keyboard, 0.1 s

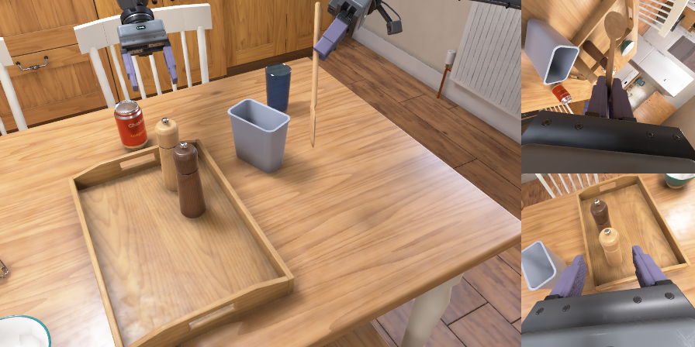R -226 464 824, 28 62 -74, -94 0 -35, 72. L 119 398 821, -62 53 -58, -5 -76 -65, 11. Base. Camera 1444, -1 66 75, 100 1 0

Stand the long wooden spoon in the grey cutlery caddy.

L> a7 r6 w6 i4 q4 j3 x11
